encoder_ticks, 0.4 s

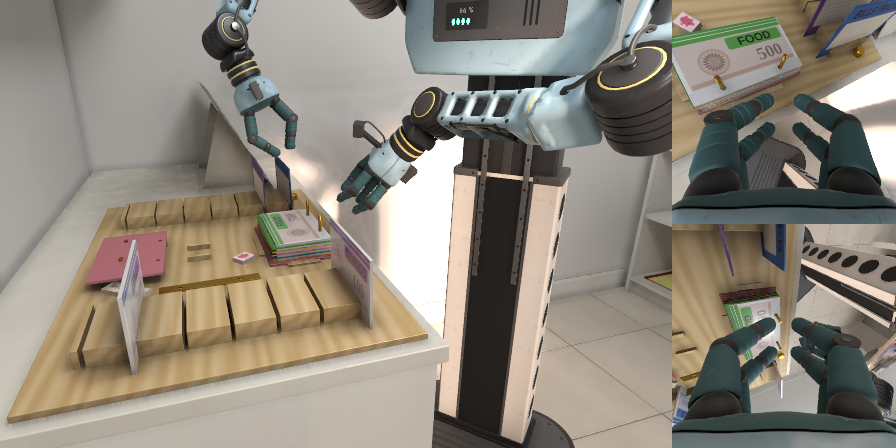R joints 25 128 -67 134 -51 51 29, 195 -366 972, -14 42 -90, -72 57 38, 15, tips 19 -16 131, 19 15 131, -19 15 131, -19 -16 131. L joints 54 0 -112 110 -161 51 -23, 174 -219 886, 6 -70 -71, -91 -34 25, 19, tips 19 18 131, 19 -18 131, -19 -18 131, -19 18 131. Torso joints 767. Base. Camera 894 212 1140, -79 -51 -34, -54 84 -2
2335,3505,1283,3568,1472,2631,2375,15,19,-16,131,19,15,131,-19,15,131,-19,-16,131,2666,2050,778,3304,212,2623,1791,19,19,18,131,19,-18,131,-19,-18,131,-19,18,131,767,0,0,2048

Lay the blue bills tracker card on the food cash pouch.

2450,3704,1010,3640,1465,2474,2100,16,19,-16,131,19,16,131,-19,15,132,-19,-16,131,2667,2050,778,3303,213,2622,1790,20,19,18,131,19,-18,130,-19,-18,130,-19,18,130,767,0,0,2048
